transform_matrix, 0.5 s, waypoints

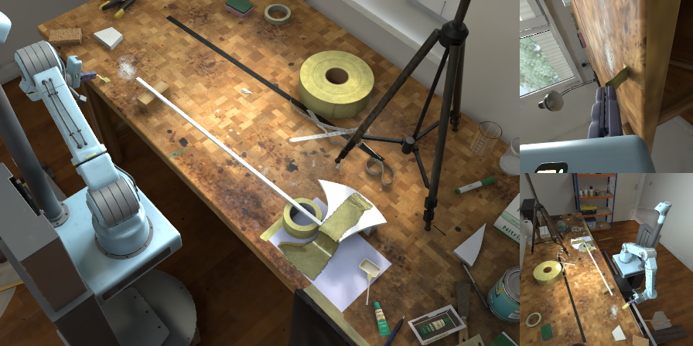R 307 540 905, 94 -4 -35, -35 2 -94, 0. Base. Camera -214 -836 2299, 40 42 -82, 75 -66 3
matrix: -0.042 -0.345 0.938 0.307 -0.999 0.019 -0.037 0.540 -0.005 -0.938 -0.346 0.905; gripper: 0.000
base: 0.000 0.000 0.000

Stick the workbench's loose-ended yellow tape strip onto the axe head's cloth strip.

matrix: -0.219 -0.368 0.904 0.355 -0.976 0.091 -0.199 0.446 -0.009 -0.925 -0.379 0.998
